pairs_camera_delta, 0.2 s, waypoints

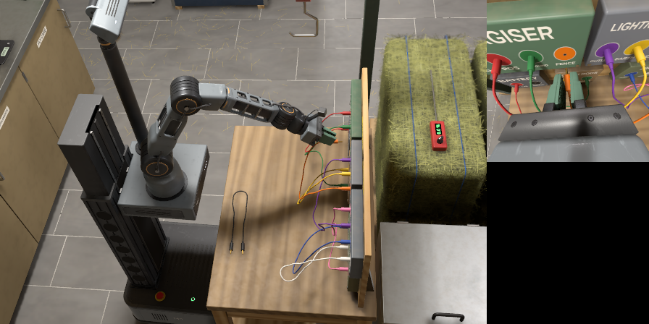R 298 -81 1978, 89 39 25, -11 71 -70, 12. Base. Camera 1812, -10 -60 -79

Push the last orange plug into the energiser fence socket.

position x=+8 y=-1 z=-2 rotation rx=-0.1 ry=+0.4 rz=+0.3 grip=-12 | base forward=+0 left=+0 turn_left=+0.0
